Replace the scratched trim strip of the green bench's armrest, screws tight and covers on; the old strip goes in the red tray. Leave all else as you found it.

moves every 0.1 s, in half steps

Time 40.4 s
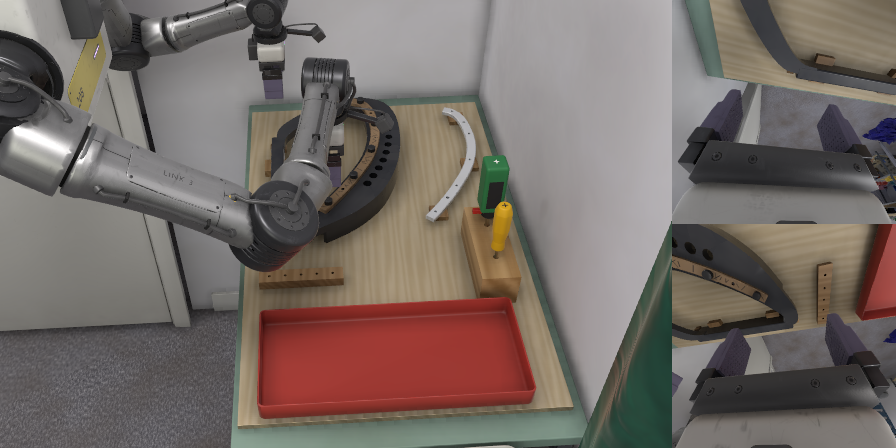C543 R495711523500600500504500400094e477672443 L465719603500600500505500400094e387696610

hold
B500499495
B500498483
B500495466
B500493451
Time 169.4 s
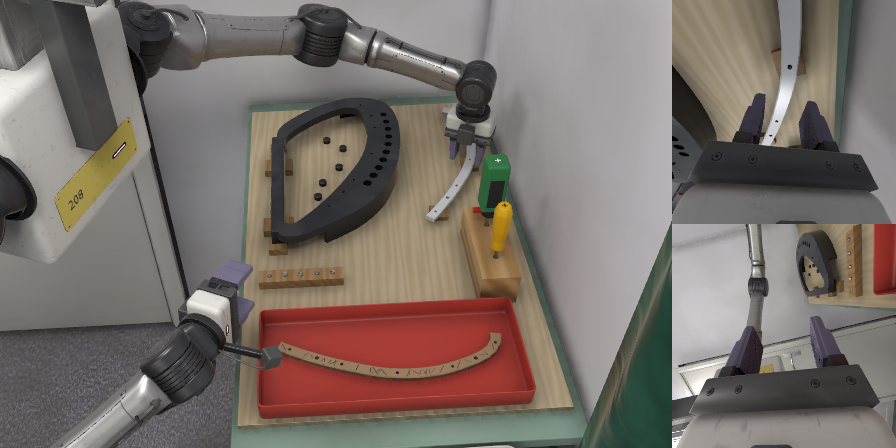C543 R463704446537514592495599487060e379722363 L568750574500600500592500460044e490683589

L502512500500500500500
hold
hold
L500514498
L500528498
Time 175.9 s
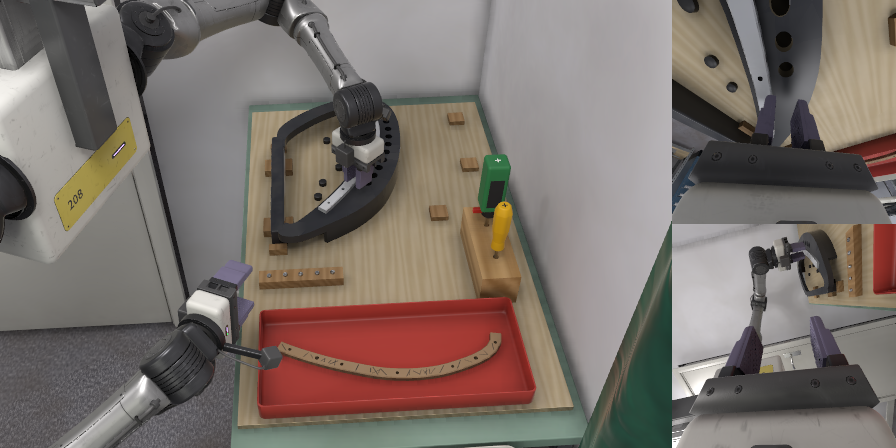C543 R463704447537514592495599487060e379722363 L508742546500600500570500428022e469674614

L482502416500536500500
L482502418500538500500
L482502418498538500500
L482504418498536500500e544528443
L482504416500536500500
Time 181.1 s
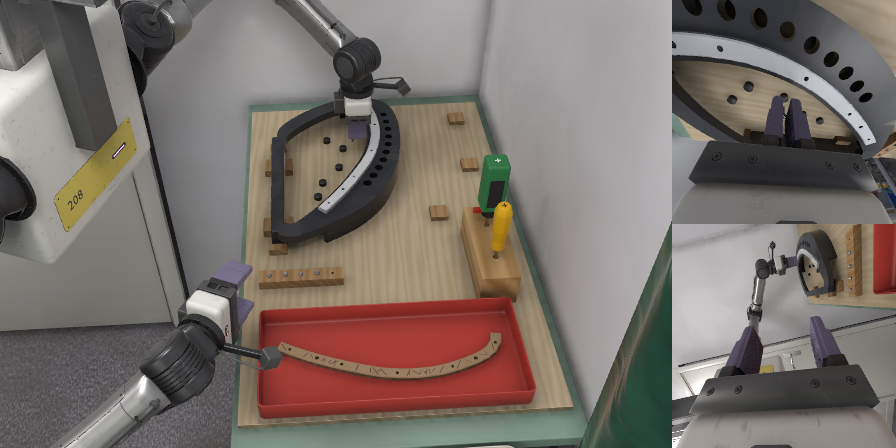C543 R463704446537514592495599487060e379722363 L509740587500600500505500400007e450657627

L514500606
L514498606
L512498606
L513498604e485494508
L514496598e489500504
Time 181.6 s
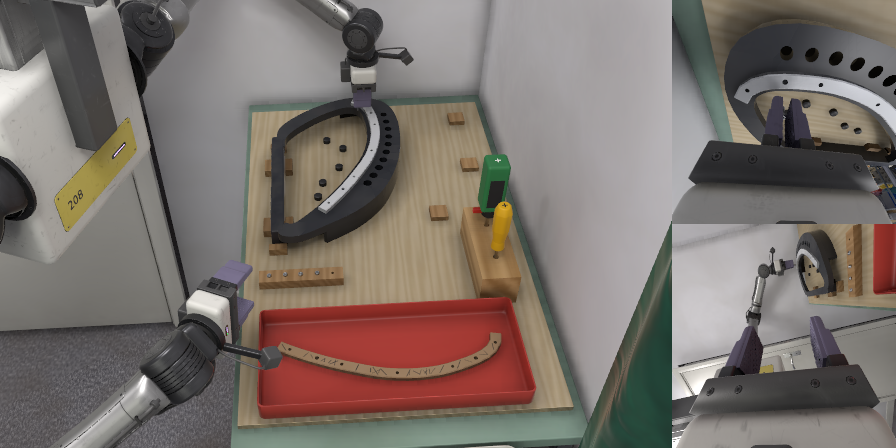C543 R463704446537514592495599487060e379722363 L513740616500600499505500400007e444652629

L512496585
L507502554
L503510519
L500508500
hold
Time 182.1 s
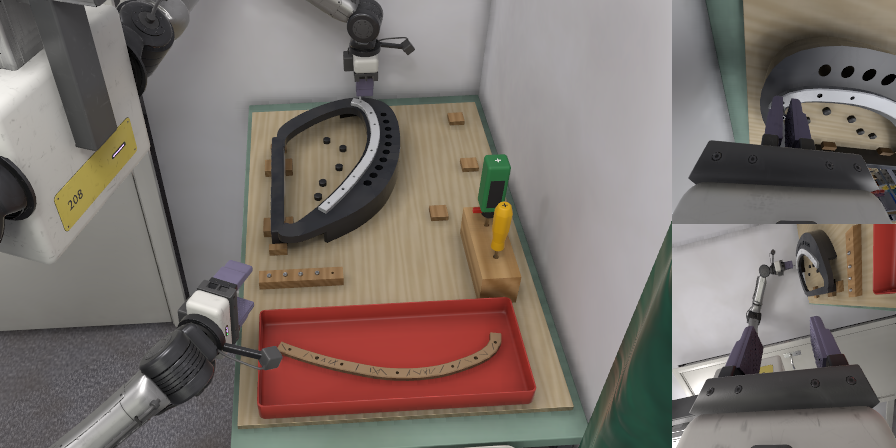C543 R463704446537514592495599487060e379722363 L514741625500600500505500400007e444653629

hold
hold
L502508500
L502514500
L500514500
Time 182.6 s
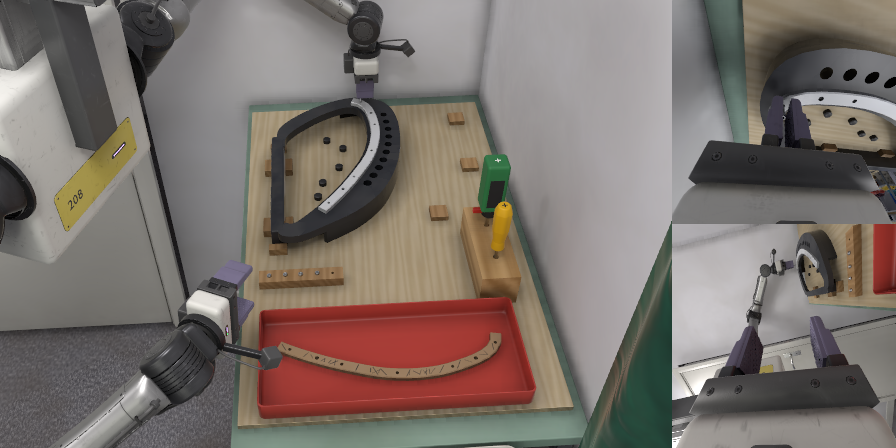C543 R463704446537514592495599487060e379722363 L514743626500600500505500400007e445653629

L500510500
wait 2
L500500500
hold
L500502500
L500510500
L500516500500500500514
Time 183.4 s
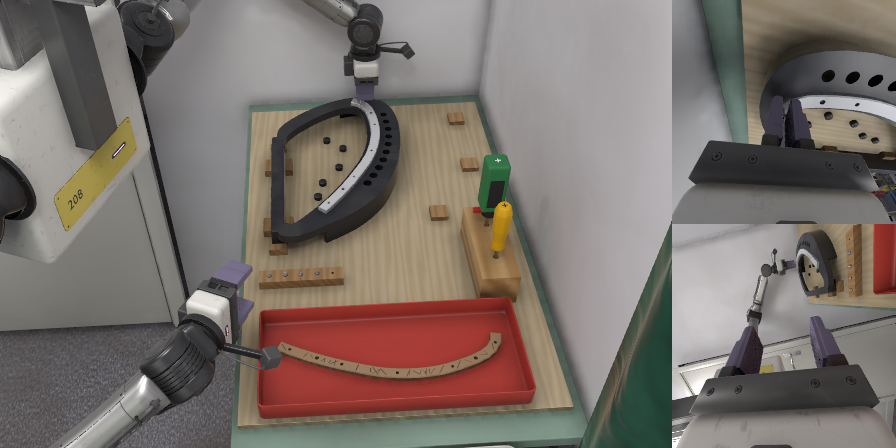C543 R463704446537514592495599487060e379722363 L514744626500600500505500400007e446654629

hold
L500504502
hold
L500500500
hold
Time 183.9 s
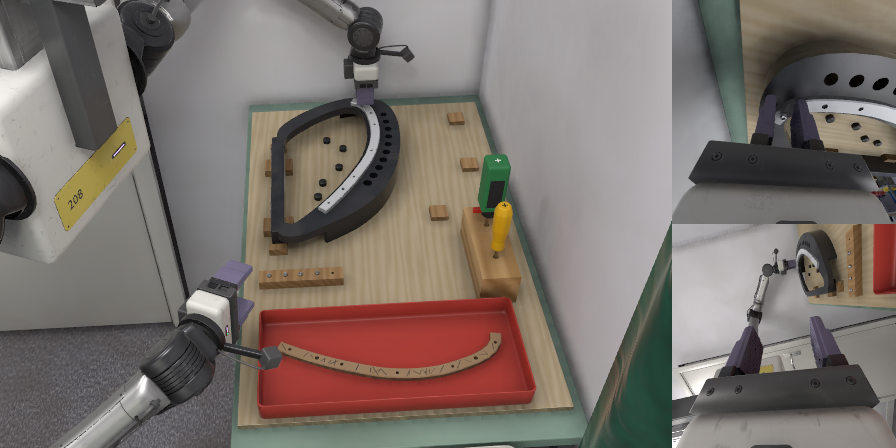C543 R463704446537514592495599487060e379722363 L514746626500600500505500400021e446655629

hold
hold
L498484487
L495472471
L488480441
L483494412
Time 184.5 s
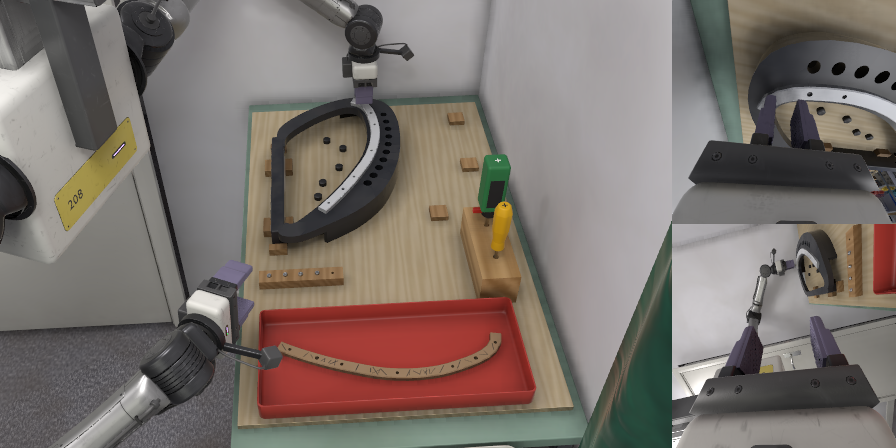C543 R463704447537514592495599487060e379722363 L513742619500600500505500400021e444653629

L481502397
L481502397
L481500399
L481502397
L481502397
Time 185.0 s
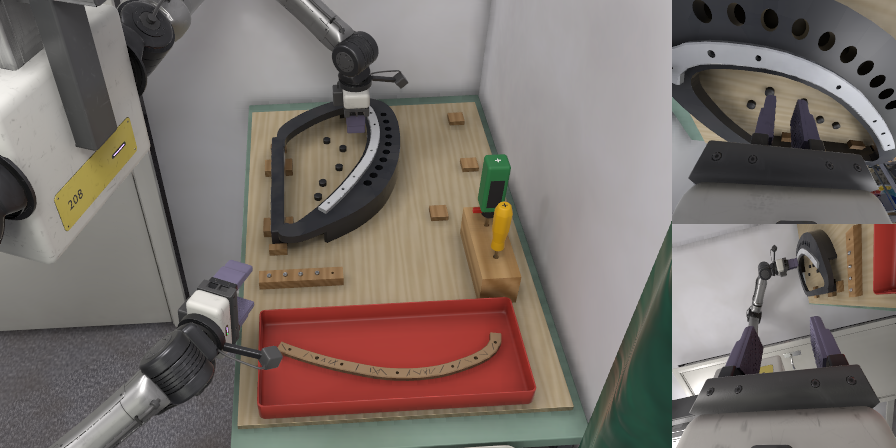C543 R463704447537514592495599487060e379722363 L508742591500600500505500400021e448655628

L481502397
L481502399
L481500399
L481500399
L481502397
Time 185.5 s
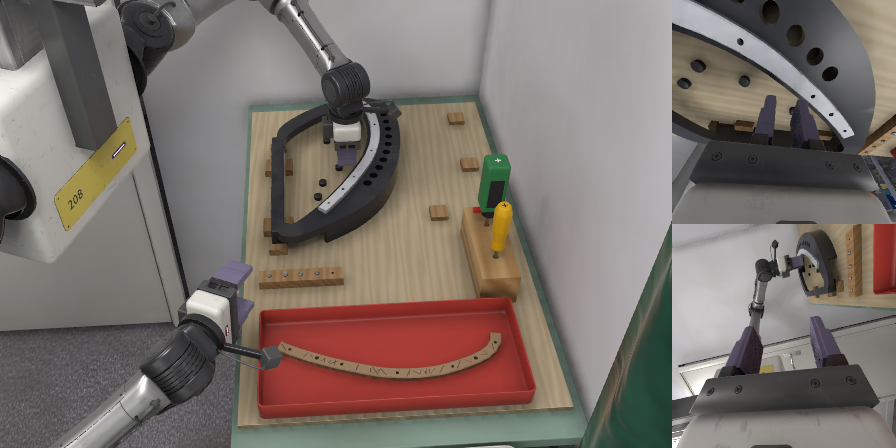C543 R463704446537514592495599487060e379722363 L502742563500600500505500400021e457664623

L481502397e555538465
L481500399e558540455
L483500400
L479502399
L479502397
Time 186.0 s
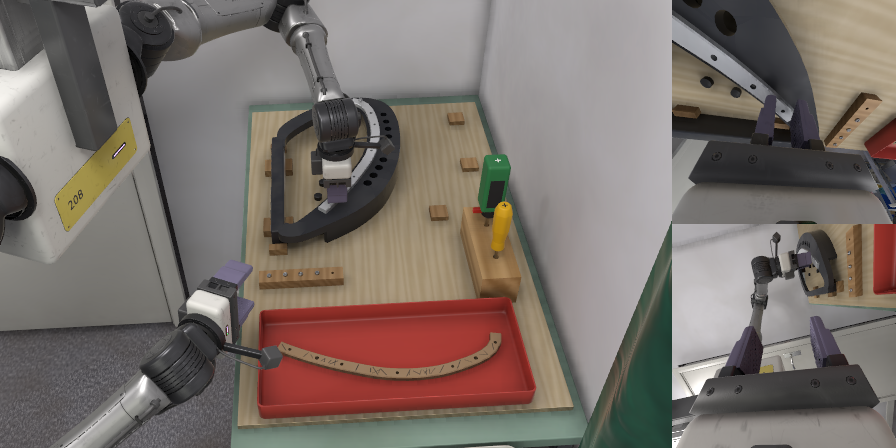C543 R463704446537514592495599487060e379722363 L497743535500600500505500400021e473677611

L481502397
L481500397
L481502399e553540416
L482510404
L485520412
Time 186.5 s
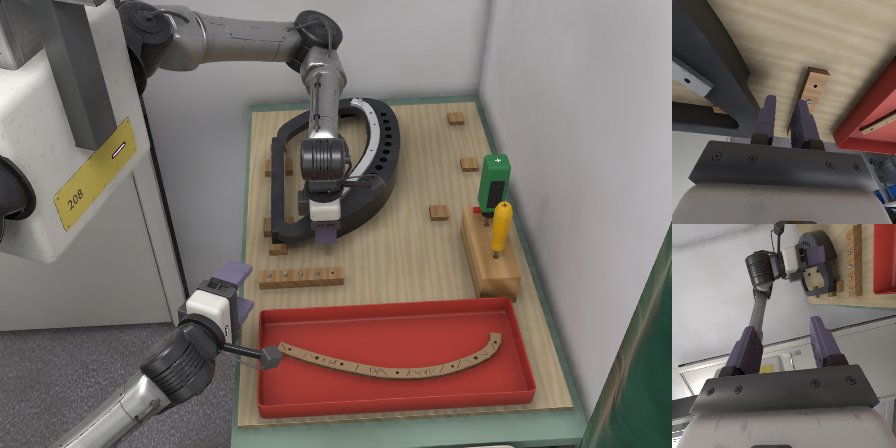C543 R463704446537514592495599487060e379722363 L492744508500600500505500400021e487689589

L486536439
L492544466
L498530489
hold
hold
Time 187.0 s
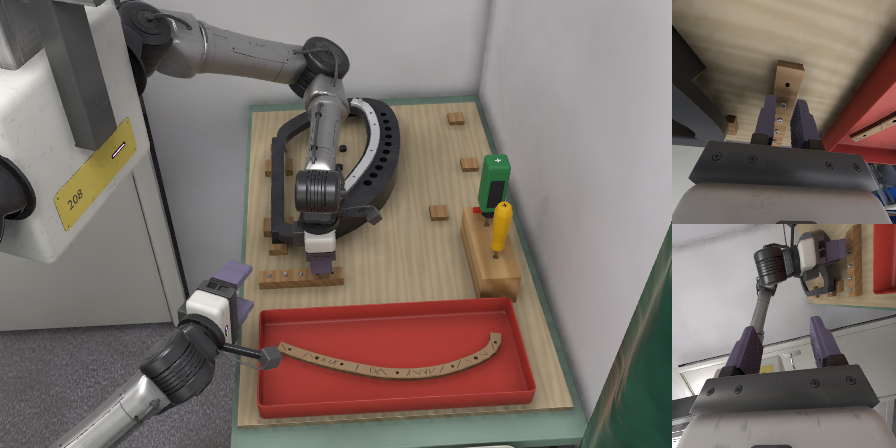C543 R463704446537514592495599487060e379722363 L490751499500600500505500400021e489696580

L500500500
L500502500
L500510500
L502520500
L500524500
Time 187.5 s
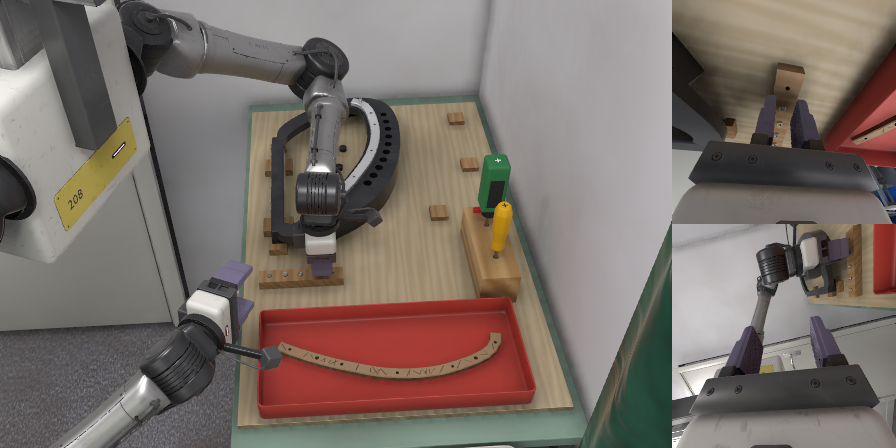C543 R463704446537514592495599487060e379722363 L490754499500600500505500400021e489697580

L500522500
L500514500
hold
hold
L500500500500500500478
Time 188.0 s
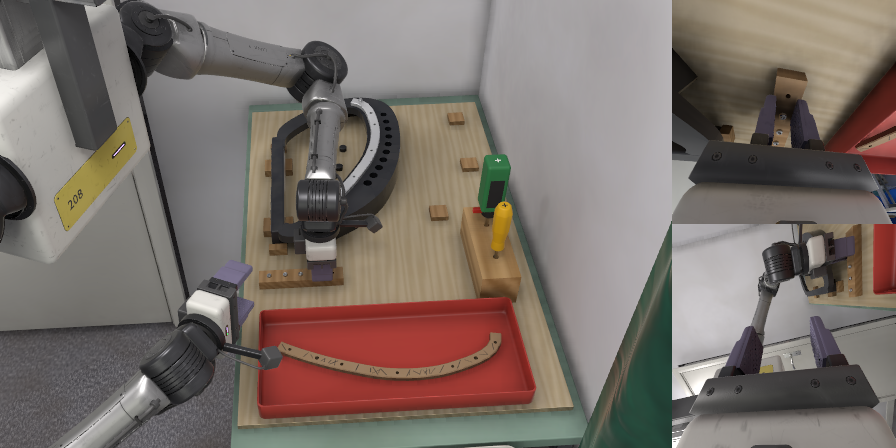C543 R463704446537514592495599487060e379722363 L490757499500600500505500400021e488698580

hold
hold
hold
hold
hold
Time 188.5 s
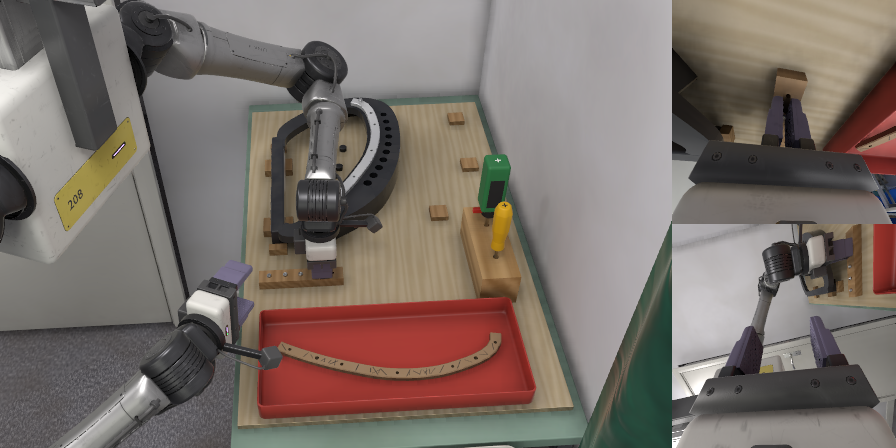C543 R463704446537514592495599487060e379722363 L490757499500600500505500400007e488698580

hold
hold
hold
hold
hold
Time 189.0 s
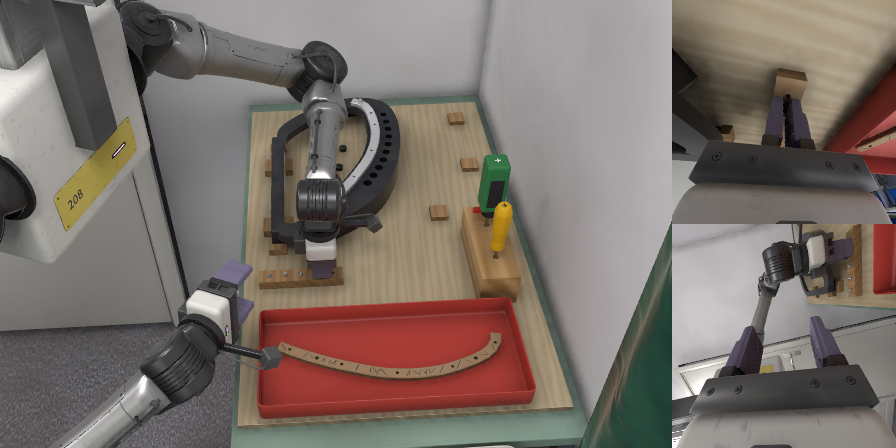C543 R463704446537514592495599487060e379722363 L490757499500600500505500400007e488698580

L500480500
L502460500
L503444507e513470508
L505440517
L516450549
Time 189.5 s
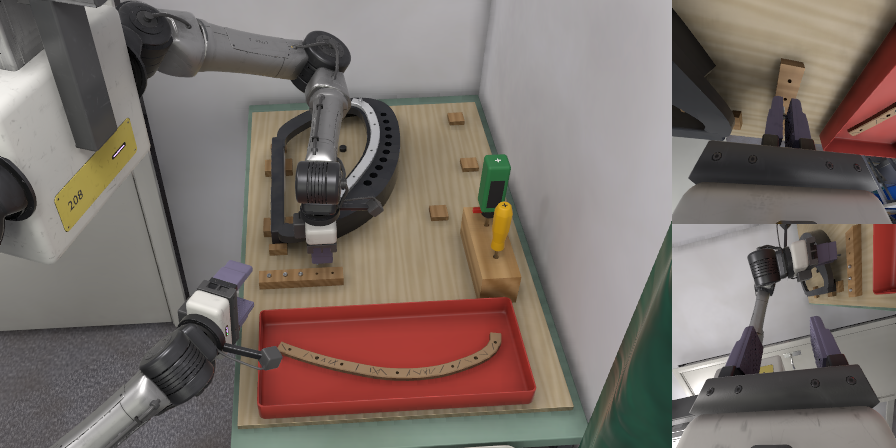C543 R463704446537514592495599487060e379722363 L491746500500600500505500400007e490693582

L524466583
L529482602
L530494609
L531500607
L531500605
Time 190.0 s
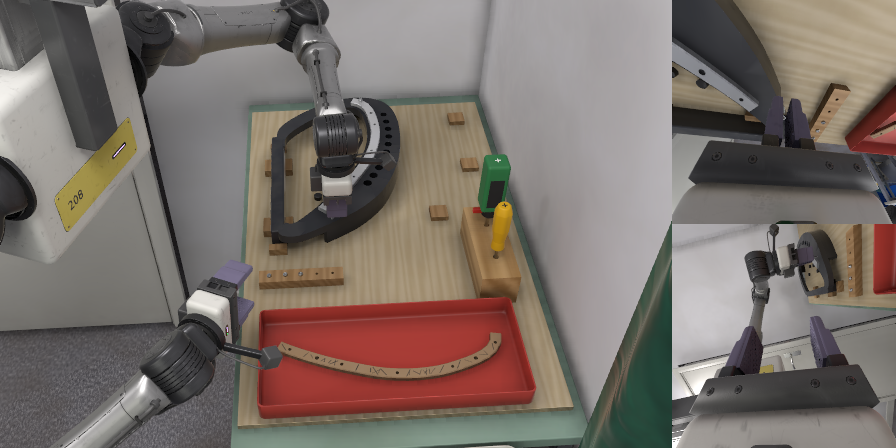C543 R463704446537514592495599487060e379722363 L499741527500600500505500400007e478681605

L533500605
L535500607
L533500607
L533498607
L533498607
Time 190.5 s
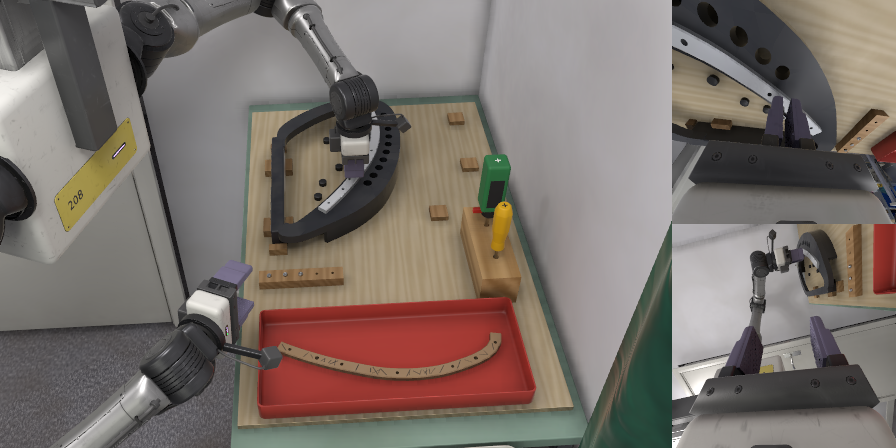C543 R463704446537514592495599487060e379722363 L507741556500600500505500400007e463668619

L533500607
L531500605
L531498607
L531498607
L533498605
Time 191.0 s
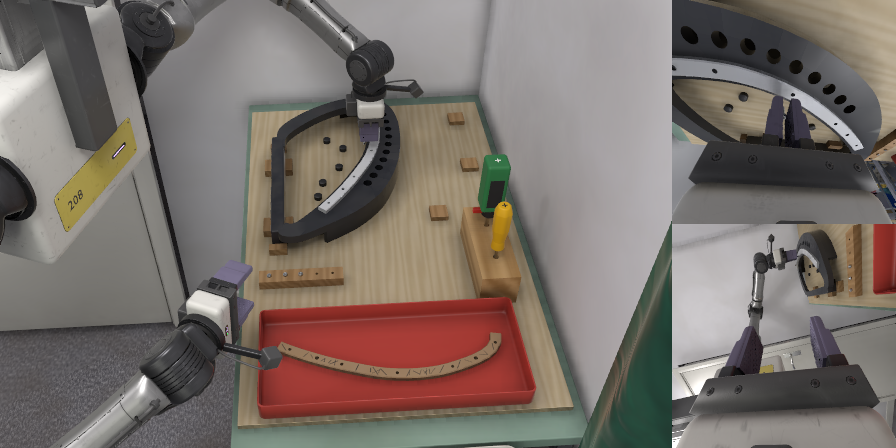C543 R463704446537514592495599487060e379722363 L516740585499600500505500400007e454660626

L532496601
L528496588
L517502554
L505508517
L500508500
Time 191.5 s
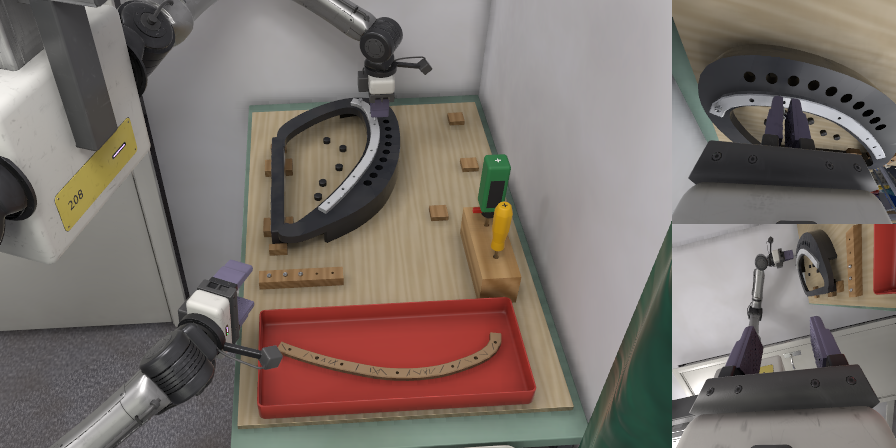C543 R463704447537514592495599487060e379722363 L522740604500600500505500400007e452659626

hold
hold
hold
L500506500
L500514500
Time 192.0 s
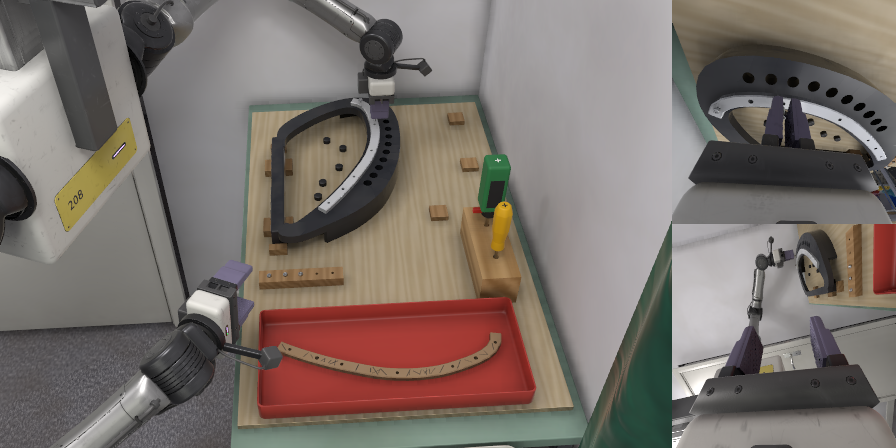C543 R463704446537514592495599487060e379722363 L522741603500600500505500400007e452659626

L500514500
L500510498
hold
L500502500
hold
hold
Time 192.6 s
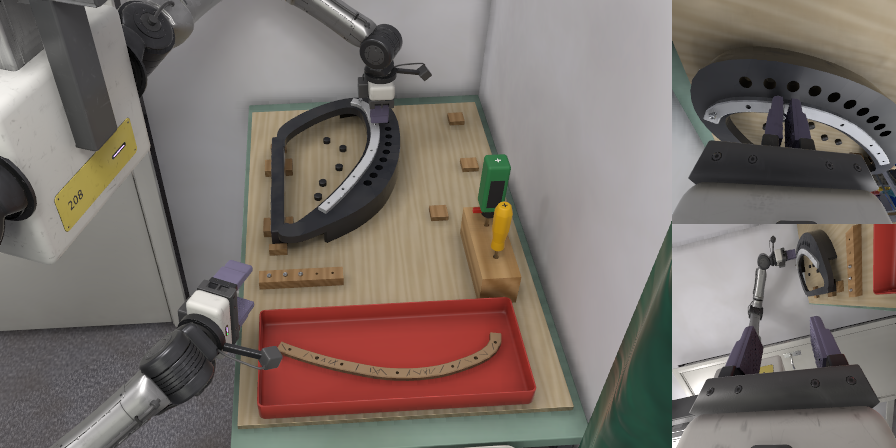C543 R463704446537514592495599487060e379722363 L522744603500600500505500400007e453660626

L500508500
L500516500500500500514
hold
L500504500
hold
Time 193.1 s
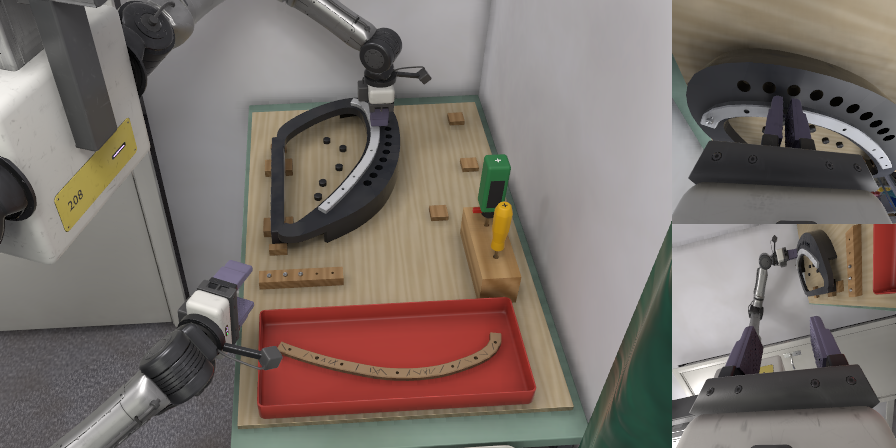C543 R463704446537514592495599487060e379722363 L522746603500600500505500400008e453661626

L500500500
hold
hold
hold
L494486487
L487474469
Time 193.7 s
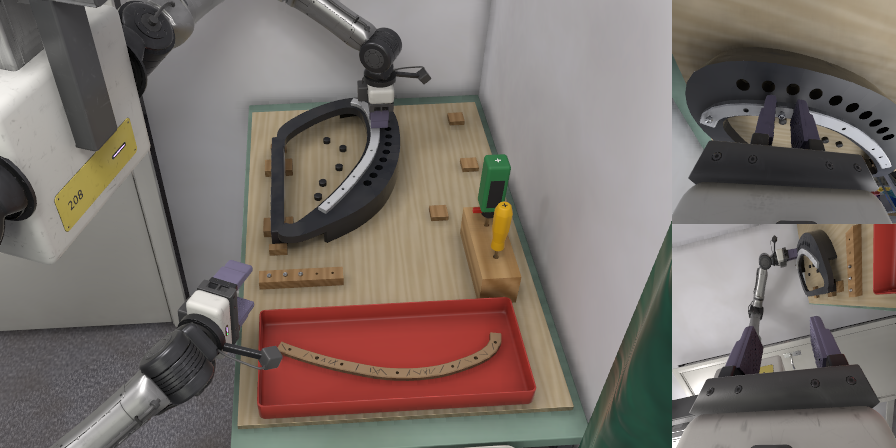C543 R463704446537514592495599487060e379722363 L521745602500600500505500400021e453660626

L478480439
L468494411
L463502396
L461502396
L462500400
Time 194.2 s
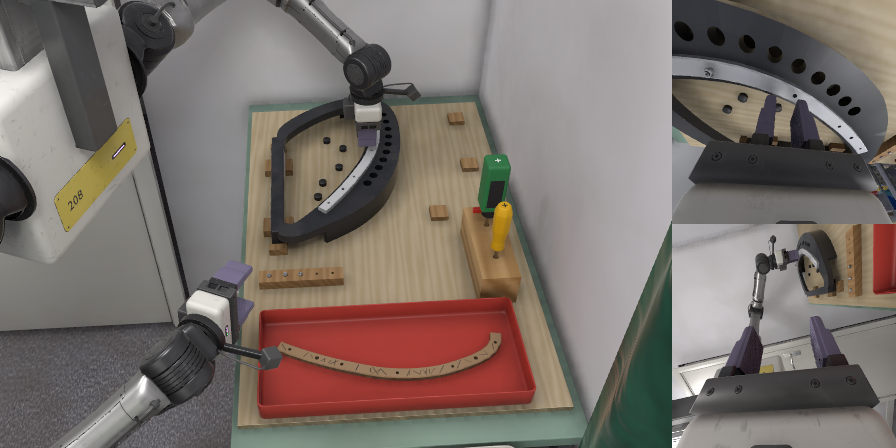C543 R463704446537514592495599487060e379722363 L513743579500600500505500400021e455662625

L462500400e531520483
L463502398
L465500397
L461502398
L463502398
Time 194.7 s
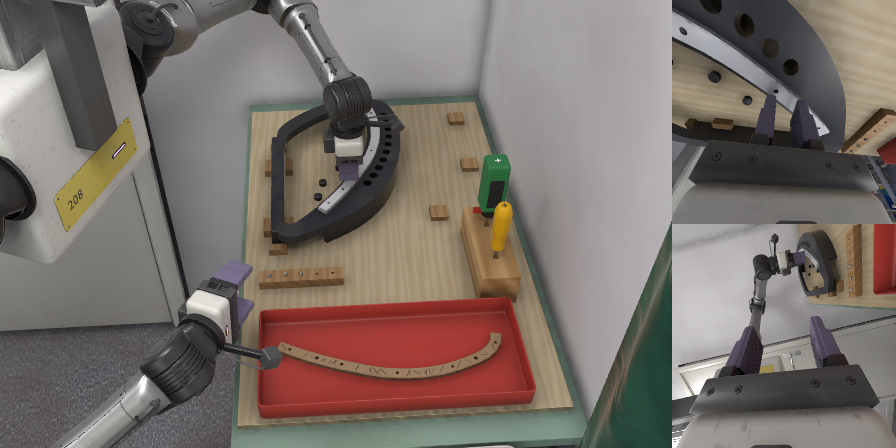C543 R463704446537514592495599487060e379722363 L503743552500600500505500400021e464669619

L463502398
L463500398
L462500400e555544440
L462502400e556544430
L463502398e554548422
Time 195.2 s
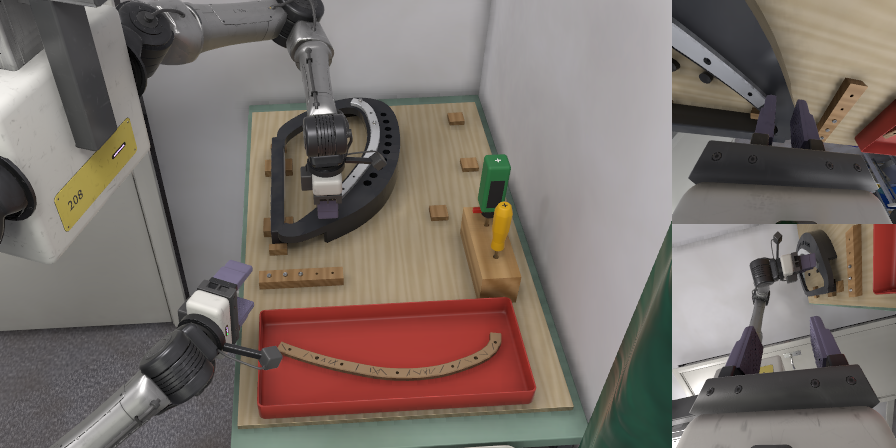C543 R463704446537514592495599487060e379722363 L492743524500600500505500400021e479682603

L463502398e551550415
L462510402e543550412
L467520409
L477534435
L488544465
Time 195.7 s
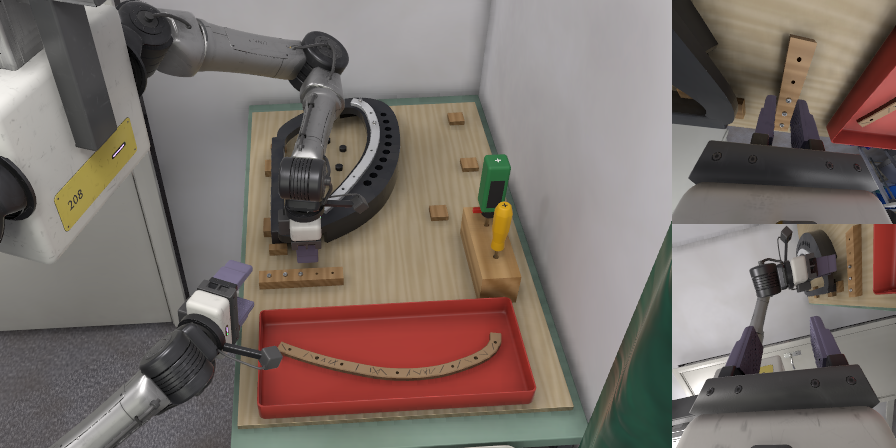C543 R463704446537514592495599487060e379722363 L484747500500600500505500400021e489696581

L494532489
hold
hold
hold
L500510500
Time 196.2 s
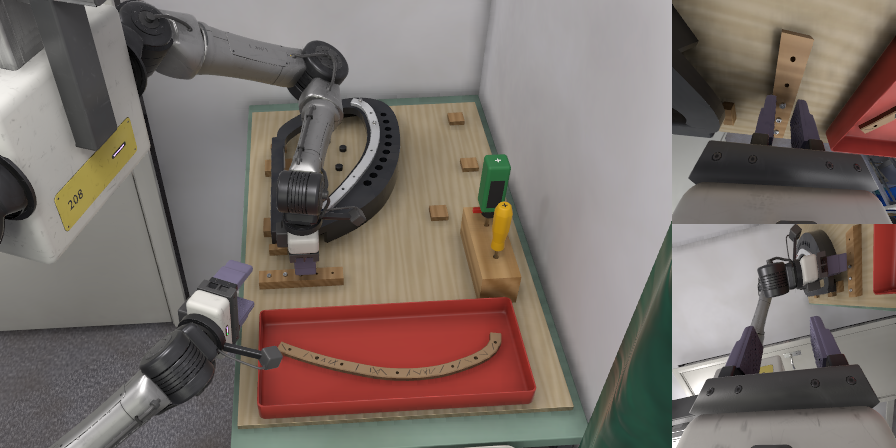C543 R463704446537514592495599487060e379722363 L483751498500600500505500400021e489698579

L500520500
L500524500
L500522500
L500514500
hold
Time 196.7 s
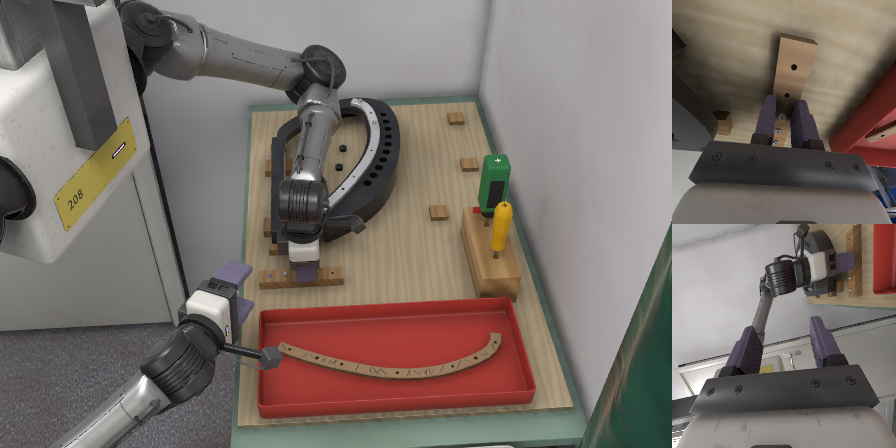C543 R463704446537514592495599487060e379722363 L483757498500600500505500400021e487700579

hold
L500500500500500500478
hold
hold
hold
hold
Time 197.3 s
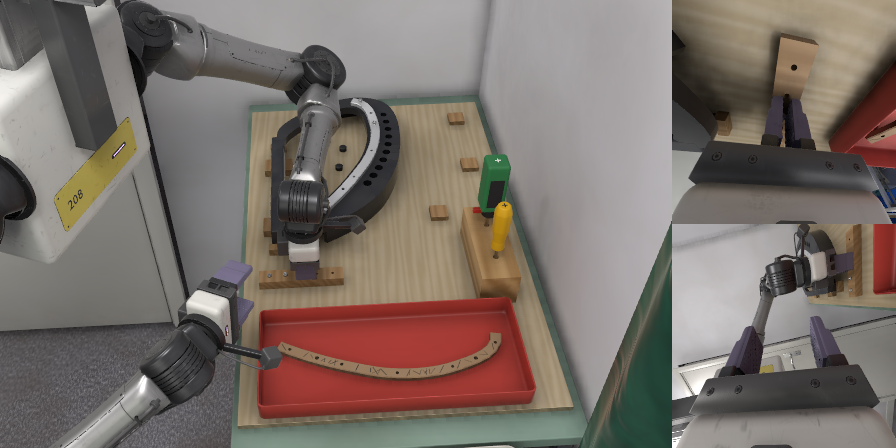C543 R463704446537514592495599487060e379722363 L483757498500600500505500400008e487700579

hold
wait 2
L500480500
L500460502
L503446505
L506442513e512466514
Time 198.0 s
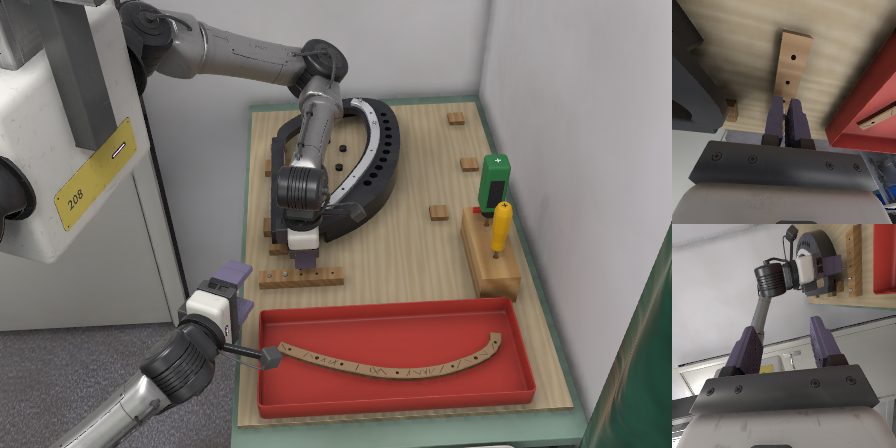C543 R463704446537514592495599487060e379722363 L483748499500600500505500400008e489697580

L519450542
L533464570
L539480590
L541494594
L543500595
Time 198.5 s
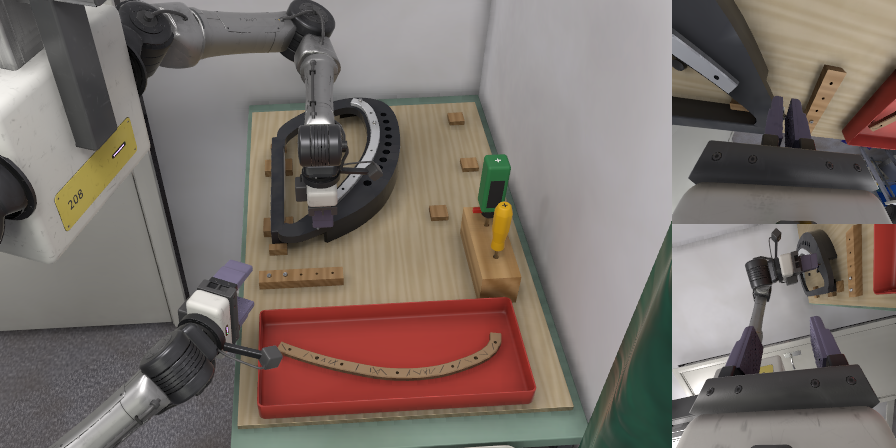C543 R463704446537514592495599487060e379722363 L492741520500600500505500400008e483685598

L543498595
L542498596
L542500596
L543500595
L543498595
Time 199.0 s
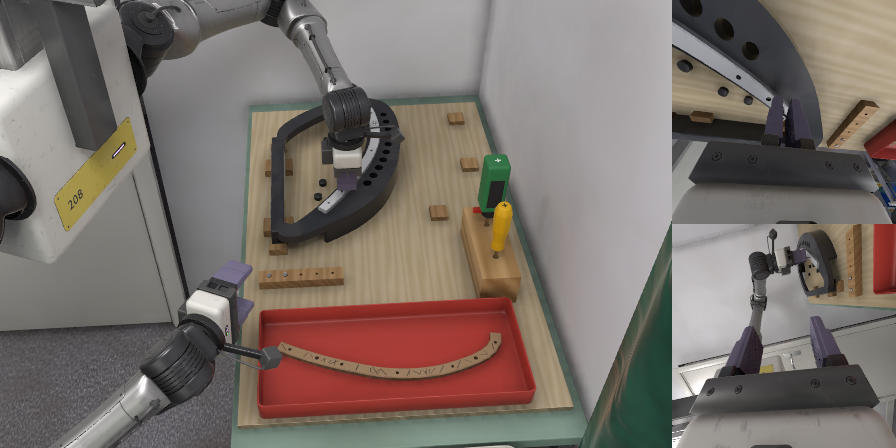C543 R463704446537514592495599487060e379722363 L504741546500600500505500400008e469673615

L543498595
L543500595
L543500595
L543498595
L538494586
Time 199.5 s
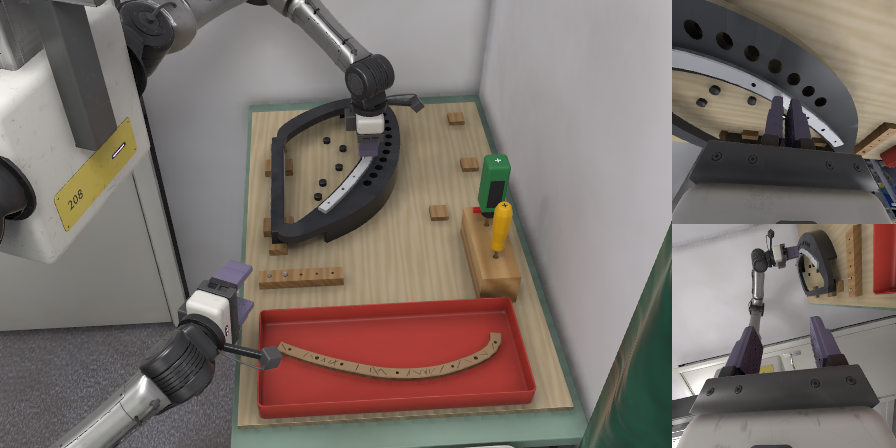C543 R463704446537514592495599487060e379722363 L515740572499600500505500400008e460665622

L534494573
L521500544
L508508515
L500508500
hold
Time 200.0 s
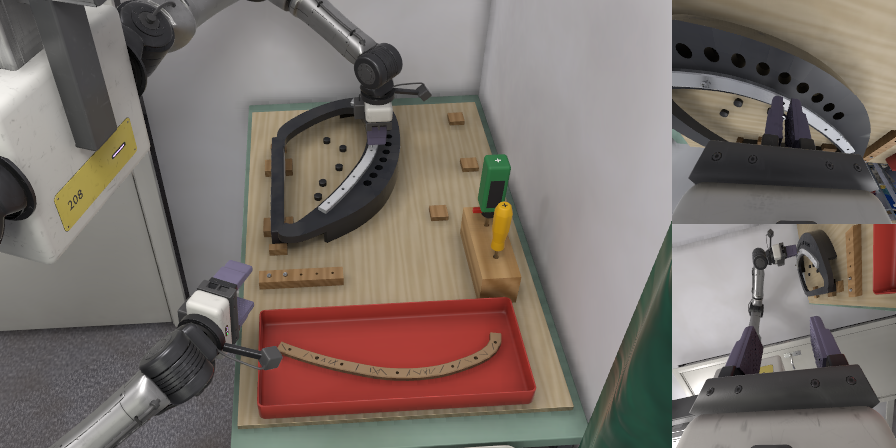C543 R463704446537514592495599487060e379722363 L519741579500600500505500400008e458663623

hold
hold
L498508500
L498514500
L500514500
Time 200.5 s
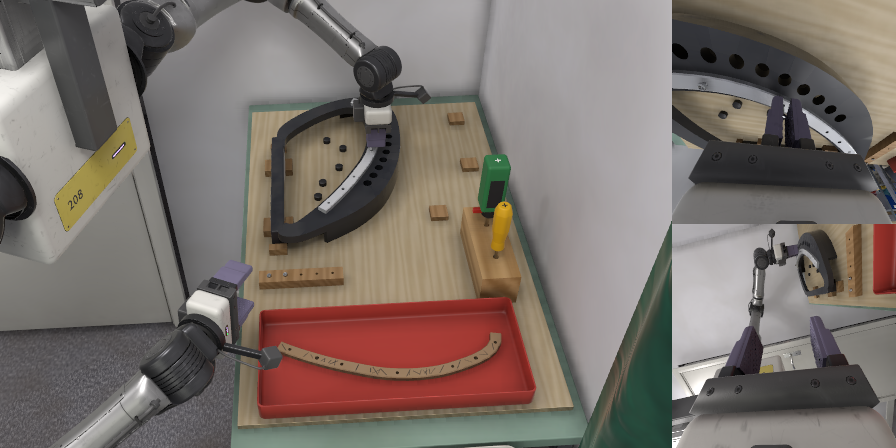C543 R463704446537514592495599487060e379722363 L519743580500600500505500400008e458664623

L500508500
L500504498
hold
L500500500
hold
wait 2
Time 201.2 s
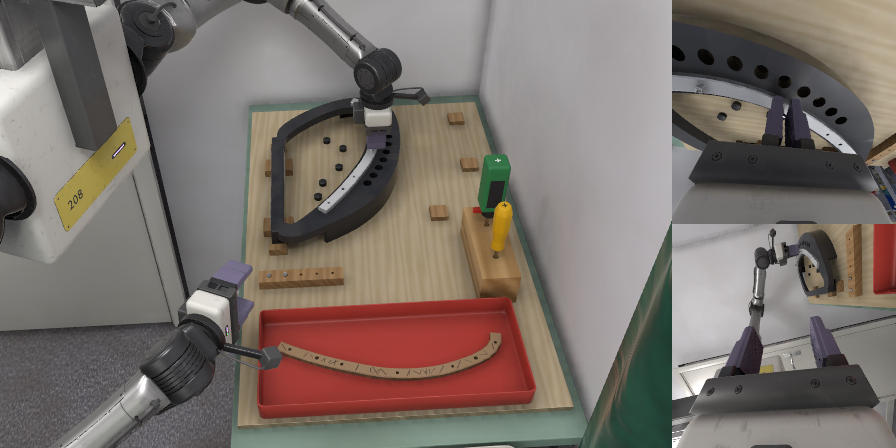C543 R463704446537514592495599487060e379722363 L519743579500600500505500400008e458664623

L500510500
L500516500500500500514
L500512500
L500504500
hold
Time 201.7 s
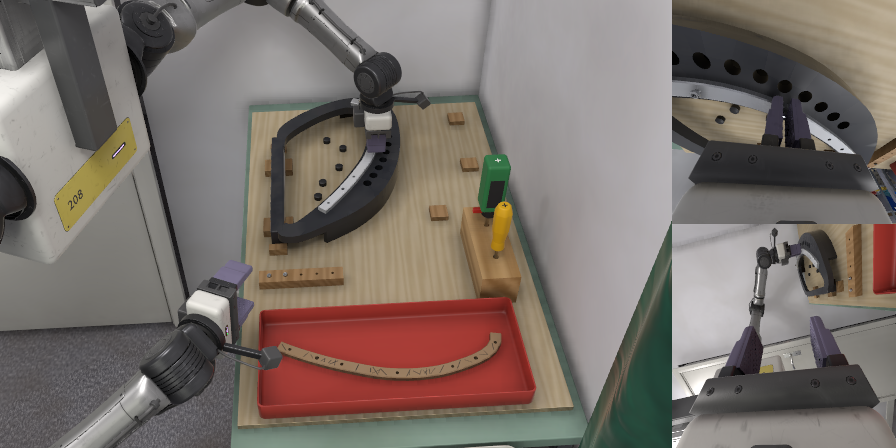C543 R463704446537514592495599487060e379722363 L519746579500600500505500400008e459665623

hold
hold
hold
hold
L494486489
L486476475
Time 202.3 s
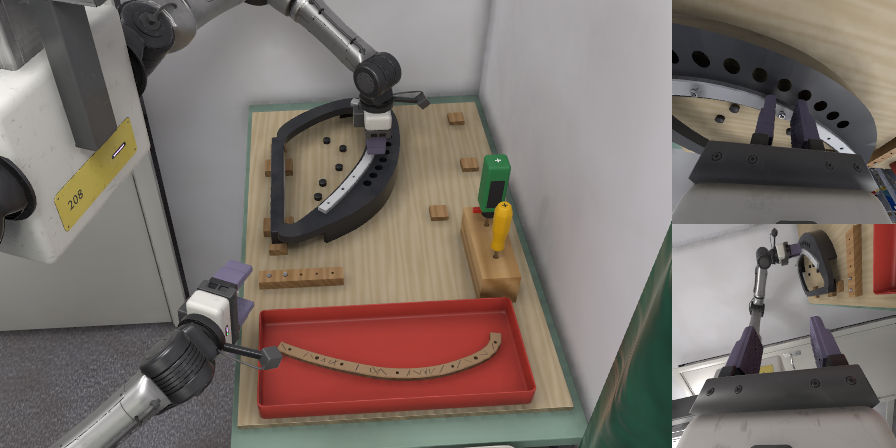C543 R463704446537514592495599487060e379722363 L518745579500600500505500400022e459665623

L472482449
L460494422
L453502409e523514486
L450502410
L452500411
